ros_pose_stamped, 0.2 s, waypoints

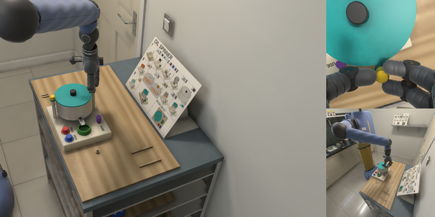R 775 -95 174, 4 2 -100, 6 100 2, 7, tips 0 -17 158, 15 12 160, -15 13 160. Base. Camera 807 -1327 1141, 17 74 -65, 98 -14 11
pose: {position: {x: 0.7753, y: -0.0949, z: 0.1737}, orientation: {x: 0.028, y: 0.999, z: 0.008, w: 0.018}}
gripper: {position: 0.0070}
thumb: {thumb_x: 0.0000, thumb_y: -0.0169, thumb_z: 0.1581}
index: {index_x: 0.0152, index_y: 0.0122, index_z: 0.1599}
middle: {middle_x: -0.0152, middle_y: 0.0130, middle_z: 0.1603}
base: {forward: 0.0000, left: 0.0000, turn_left: 0.000}

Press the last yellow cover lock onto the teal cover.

pose: {position: {x: 0.7751, y: -0.0943, z: 0.1693}, orientation: {x: 0.028, y: 0.999, z: 0.008, w: 0.020}}
gripper: {position: 0.0000}
thumb: {thumb_x: 0.0000, thumb_y: -0.0111, thumb_z: 0.1550}
index: {index_x: 0.0152, index_y: 0.0074, index_z: 0.1577}
middle: {middle_x: -0.0152, middle_y: 0.0063, middle_z: 0.1570}
